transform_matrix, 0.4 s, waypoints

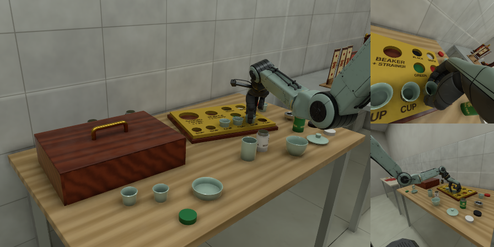R 672 -304 53, 2 -1 -100, 54 -84 2, 36, tips 20 26 149, 31 81 150, 8 82 149, -14 52 67. Base. Camera -39 771 555, 66 -64 -40, -69 -72 3
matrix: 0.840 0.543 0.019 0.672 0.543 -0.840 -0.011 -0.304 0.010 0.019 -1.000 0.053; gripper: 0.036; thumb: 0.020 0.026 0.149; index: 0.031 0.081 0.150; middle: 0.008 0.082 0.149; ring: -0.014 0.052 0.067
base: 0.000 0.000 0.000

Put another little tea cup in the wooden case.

matrix: 0.844 0.536 0.015 0.672 0.536 -0.844 -0.025 -0.304 0.000 0.029 -1.000 0.049; gripper: 0.022; thumb: 0.021 0.036 0.147; index: 0.030 0.076 0.149; middle: 0.008 0.077 0.148; ring: -0.014 0.051 0.068
